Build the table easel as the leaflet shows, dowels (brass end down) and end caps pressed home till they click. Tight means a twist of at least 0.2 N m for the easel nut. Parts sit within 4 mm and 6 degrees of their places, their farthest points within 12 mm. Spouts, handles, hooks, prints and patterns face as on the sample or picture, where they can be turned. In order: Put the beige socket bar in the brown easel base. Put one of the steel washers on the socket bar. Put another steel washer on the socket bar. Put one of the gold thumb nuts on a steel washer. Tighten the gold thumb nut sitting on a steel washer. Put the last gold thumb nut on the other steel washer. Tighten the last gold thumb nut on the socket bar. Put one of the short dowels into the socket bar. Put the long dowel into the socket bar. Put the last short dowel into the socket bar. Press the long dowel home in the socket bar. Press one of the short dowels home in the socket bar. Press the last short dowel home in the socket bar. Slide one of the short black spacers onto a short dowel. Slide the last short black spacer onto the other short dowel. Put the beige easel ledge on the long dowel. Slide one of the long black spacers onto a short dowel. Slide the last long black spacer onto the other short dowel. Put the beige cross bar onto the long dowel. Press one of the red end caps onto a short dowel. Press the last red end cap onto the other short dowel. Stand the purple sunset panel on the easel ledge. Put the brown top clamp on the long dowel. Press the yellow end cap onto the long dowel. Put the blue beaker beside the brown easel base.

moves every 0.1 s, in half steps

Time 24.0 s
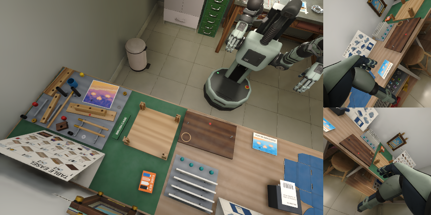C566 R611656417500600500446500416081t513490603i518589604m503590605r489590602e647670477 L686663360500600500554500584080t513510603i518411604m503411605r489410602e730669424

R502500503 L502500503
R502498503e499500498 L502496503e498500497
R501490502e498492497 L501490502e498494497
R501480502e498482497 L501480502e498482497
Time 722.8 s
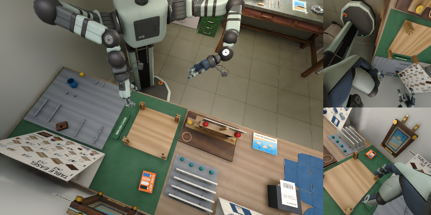C566 R474665337534594511483517403060t512502605i520574605m505577605r492534556e406592385 L544664368419507441527416453000t518463568i514460605m505463563r492466556e604624453

R404546492496488507500t501513500i500496500m500493500r500500499
R405544493496488507500t500501500i500498500m501498500r499500500
R405544493496486507500t500509500i500496500m500495500r500500499e417568518
R405542493493486507500t500495500i500501500m500501500r500500501e417578524
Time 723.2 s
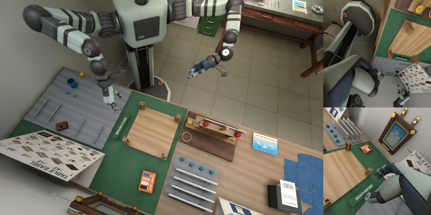C566 R454675334528595511492514401051t513509605i520572606m505572605r491534555e388604388 L544664368419507441527416453000t518463568i514460605m505463563r492466556e604624453

R405544493493488507500e422596525
R406544494496488507500e424618528
R405546493496488507500e437630532
R405544493495488509500e452620540
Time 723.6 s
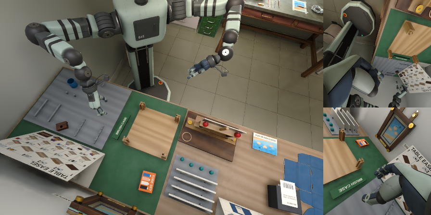C566 R434685332523597509500510400055t513505605i520573605m505573605r492534556e372628395 L544664367419507441527416453000t518463568i514460605m505463563r492466556e604623452

R406544494495488509500e467612543
R406544494495486509500e476594546
R404546494496486507500e484572546
R402546496495488509500e490562546
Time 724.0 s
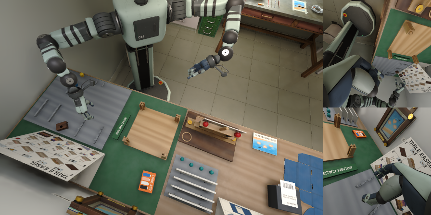C566 R413695330517598508509507401055t513505605i520573605m505573605r492534556e366649405 L544664367419507441527416453000t518463568i514460605m505463563r492466556e604624452

R406542494495488509500
R408542493495486509500
R406544492495486509500
R405544493495488509500
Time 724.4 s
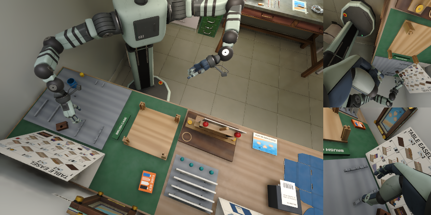C566 R393704328511599506518504402056t513505605i520573605m505573605r492534556e365659412 L544664367419507441527416453000t518463568i514460605m505463563r492466556e604623452

R405544493495488509500
R408544496495486506500
R408542496495486506500
R409542494495488509500
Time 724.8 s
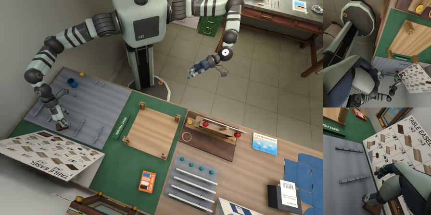C566 R372714327506600503527501404056t513505605i520573605m505573605r492534556e365659414 L544664367419507441527416453000t518463568i514460605m505463563r492466556e604623452

R415540494495490509500
R428534495496490507500
R446522499497492506500
R467512500497496503500
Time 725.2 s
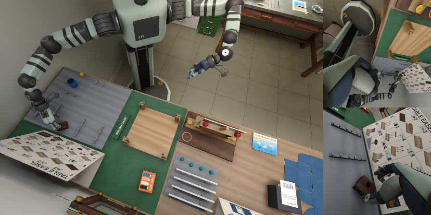C566 R357722325501600501534500406056t513505605i520573605m505573605r492534556e365654409 L544664367419507441527416453000t518463568i514460605m505463563r492466556e604623452

R487504502
hold
hold
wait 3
R503496503
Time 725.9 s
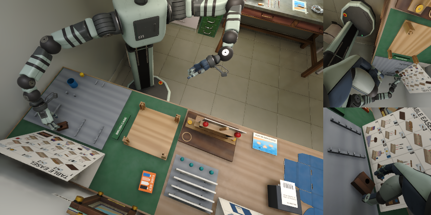C566 R355722325501600500534500406056t513505605i520573605m505573605r492534556e365653408 L544664367419507441527416453000t518463568i514460605m505463563r492466556e604623452

R504496504
hold
hold
hold
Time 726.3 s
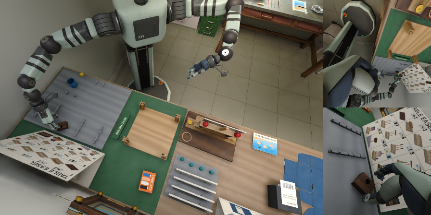C566 R355722325501600500534500406056t513505605i520573605m505573605r492534556e365654408 L544664367419507441527416453000t518463568i514460605m505463563r492466556e604623452

R503506500
R504518496
R507532490
R507542487
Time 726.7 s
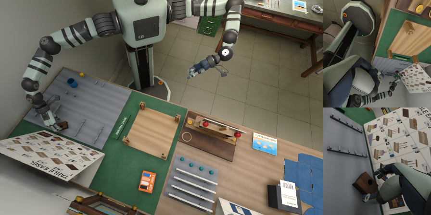C566 R356728323501600500534500406056t513505605i520573605m505573605r492534556e366653406 L544664367419507441527416453000t518463568i514460605m505463563r492466556e604623452

R505540491e509492473
R501532499e508506483
R502524504e505510491
R502514507e503510497
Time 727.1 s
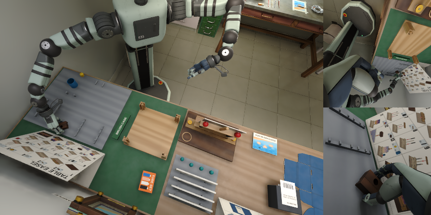C566 R356734322501600500534500406056t513505605i520573605m505573605r492534556e367652402 L544664367419507441527416453000t518463568i514460605m505463563r492466556e604624452

hold
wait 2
Rt500501500i500499500m500498500
Rt500504500i500496500m500495500
R502498504
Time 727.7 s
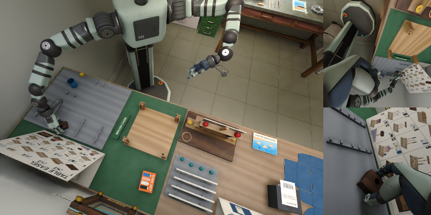C566 R356734322500600500534500406053t513506605i520572605m505571605r492534556e368653402 L544664367419507441527416453000t518463568i514460605m505463563r492466556e604624452

Rt500504500i500496500m500495500
Rt500504500i500495500m500495500
Rt500504500i500495500m500495500
Rt500504500i500495500m500495500
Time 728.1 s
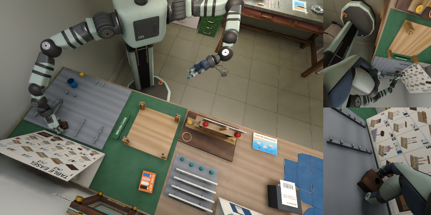C566 R356734322500600500534500406043t513510605i520566605m505565605r492534556e368653402 L544664367419507441527416453000t518463568i514460605m505463563r492466556e604624452

Rt500504500i500495500m500495500
Rt500499500i500495500m501500500
Rt500505499i500498499m500498499r500500499
Rt501517497i500494499m500493498r500500498
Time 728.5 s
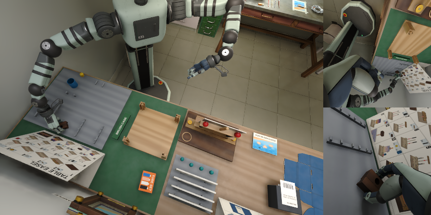C566 R356734322500600500534500406041t513510605i520563606m505564605r492534556e368653402 L544664367419507441527416453000t518463568i514460605m505463563r492466556e604624452

Rt502528493i499489497m500488496r500500497
Rt502529493i499487497m500487496
R502494504t502529492i498484496m499485495r500500498
R502490504r500500498
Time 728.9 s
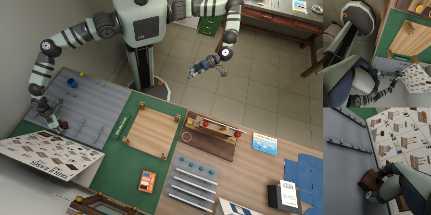C566 R356734322500600500534500406037t513513604i520563605m506563605r492534553e368653402 L544664367419507441527416453000t518463568i514460605m505463563r492466556e604624452

R502480504r500500498
R500470503r500500498
R502462504
R502458504r500500498
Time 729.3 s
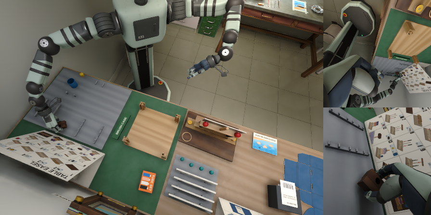C566 R356729322500600500534500406037t513513604i519563605m505563605r492534551e367650403 L544664367419507441527416453000t518463568i514460605m505463563r492466556e604624452

R499464504
R500474503
R502486504r500501498
R503492503
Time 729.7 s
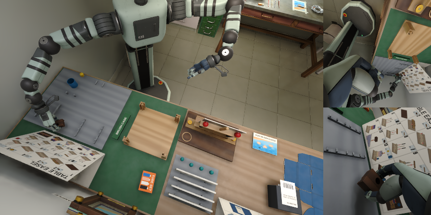C566 R356725322501600500534500406037t513513604i519563605m505563605r492534549e366651405 L544664367419507441527416453000t518463568i514460605m505463563r492466556e604624452

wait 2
Rr500501499
hold
R501488501
R501476501
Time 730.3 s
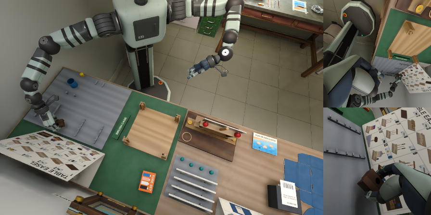C566 R356724322501600500534500406037t513513604i519563605m505563605r492536547e366651405 L544664367419507441527416453000t518463568i514460605m505463563r492466556e604624452

R502464504
R502456504
R502460504
R502470504
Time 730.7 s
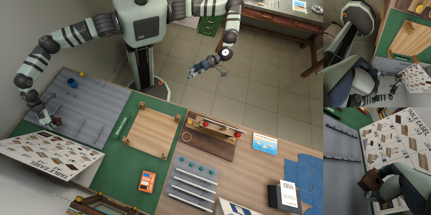C566 R356716322501600500534500406037t513513604i519563605m505563605r492536547e365651406 L544664367419507441527416453000t518463568i514460605m505463563r492466556e604624452

R502482504
hold
hold
hold
B501502500
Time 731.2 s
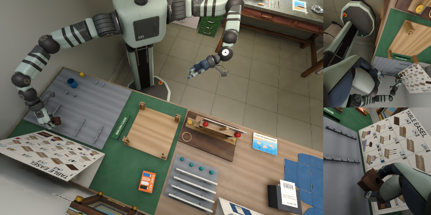C566 R356714322501600500534500406037t513513604i519563605m505563605r492536547e365651406 L544664367419507441527416453000t518463568i514460605m505463563r492466556e604624452

B506507498
Rt501529492 B512516496
R506496500500500503500 B518524495
B524532494
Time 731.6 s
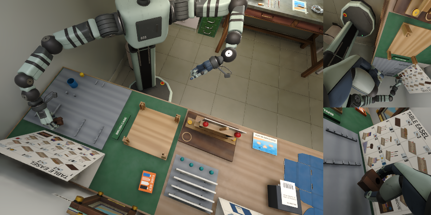C566 R361715322500600500533500406037t512513604i519563605m505563605r492536547e372651405 L549664365419508442526416453000t518463568i514460605m505463563r492466556e611624449

B529539492
B534545490
B537550489
B540553488
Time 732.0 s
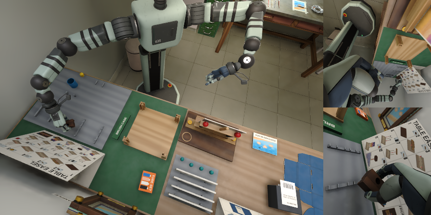C566 R380714318500600500531500405037t512513604i519563605m505563605r492536547e392651402 L569664356417507444525416452000t518463568i514460605m505463563r492466556e632624439

B541554488
B542555488
B542555489
B540552489
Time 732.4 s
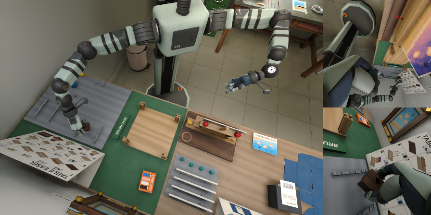C566 R403714313500600500527500404037t512513604i519563605m505563605r492536547e418651396 L593664345415507447523416451000t518463568i514460605m505463563r492466556e659624425

B537549489
B534545490
B530541491
B525534493
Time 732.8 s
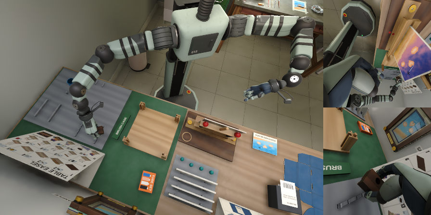C566 R422714308500600500524500403037t512513604i519563605m505563605r492536547e439651391 L613664334414507450522416450000t518463568i514460605m505463563r492466556e681624413

B520526494
B514518496
B507510498
hold
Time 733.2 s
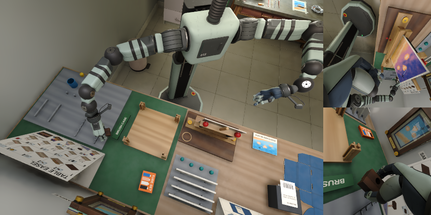C566 R431714306499600500523500403037t512513604i519563605m505563605r492536547e449651389 L622664329413507451521416450000t518463568i514460605m505463563r492466556e691624407

hold
hold
hold
hold
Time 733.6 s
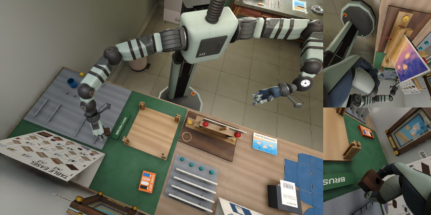C566 R429715307500600500523500403037t512513604i519563605m505563605r492536547e448651389 L621664330413507451521416450000t518463568i514460605m505463563r492466556e690624407

hold
hold
hold
hold
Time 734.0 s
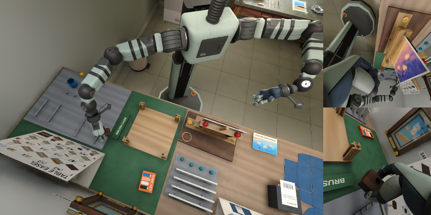C566 R430714306500600500523500403037t512513604i519563605m505563605r492536547e449651389 L621664330413507451521416450000t518463568i514460605m505463563r492466556e691624407

hold
R514488501500502500500
R530478497502504501500
R552464494503506500500
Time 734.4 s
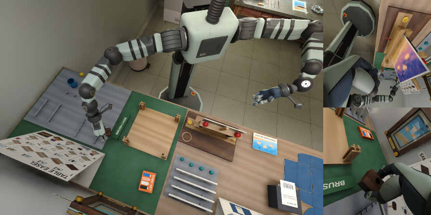C566 R431713306500600500522500402037t512513604i519563605m505563605r492536547e448652390 L621664330413507451521416450000t518463568i514460605m505463563r492466556e691624407

R570452493503508500500
R582444491504510501500
R586444489506510499500
R587442487506510499500
